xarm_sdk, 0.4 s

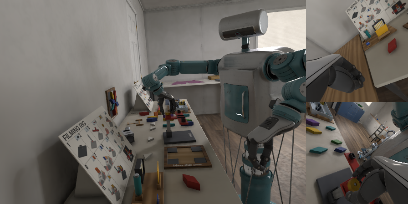R 462 -173 166, 2 0 -100, -97 -22 -2, 39, tips 15 20 124, 24 74 126, 7 74 125. L 407 482 154, 0 1 -100, -100 -1 0, 0, tips 14 -44 124, 24 -51 125, 6 -53 125. Base. Camera 797 906 454, -22 -96 -19, -97 24 -8
right.set_servo_cartesian([462.2, -172.9, 165.7, -179.0, -0.4, -77.0])
right.set_gripper_position(346)
right.move_thumb(15.3, 19.7, 124.4)
right.move_index(24.3, 73.7, 125.7)
right.move_middle(6.8, 73.7, 125.4)
left.set_servo_cartesian([406.6, 481.9, 154.1, -179.9, 0.3, -89.7])
left.set_gripper_position(0)
left.move_thumb(14.4, -43.8, 123.7)
left.move_index(24.2, -50.7, 125.3)
left.move_middle(6.4, -52.9, 125.0)
base.move(0.0, 0.0, 0.0)

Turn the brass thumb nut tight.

right.set_servo_cartesian([461.7, -172.5, 167.6, -179.0, -0.4, -77.2])
right.set_gripper_position(264)
right.move_thumb(15.3, 24.7, 124.4)
right.move_index(24.3, 67.7, 125.7)
right.move_middle(6.8, 68.7, 125.4)
left.set_servo_cartesian([406.7, 482.2, 154.1, -179.9, 0.3, -89.7])
left.move_thumb(15.4, -46.9, 122.8)
left.move_index(23.7, -48.5, 125.1)
left.move_middle(6.3, -51.4, 124.9)
base.move(-0.1, -0.2, 0.0)
